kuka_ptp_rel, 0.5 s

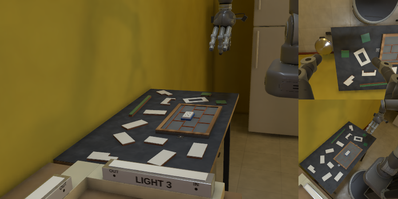R joints 80 21 43 108 -35 68 -140, 412 -341 248, -1 2 -100, -1 100 2, 119, tips 0 -75 176, 30 124 157, 0 68 178, -30 124 157. Torso joints 821. Base. Camera 50 1175 462, 44 -85 -29, -89 -45 -5

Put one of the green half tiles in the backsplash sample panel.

PTP_REL {A1 -7.97, A2 12.41, A3 -5.13, A4 -2.16, A5 -5.03, A6 -9.40, A7 9.48}
GRIP(84.1)
SET_thumb({thumb_x 0.0, thumb_y 12.2, thumb_z -0.7})
SET_middle({middle_x 0.0, middle_y -17.9, middle_z -3.0})
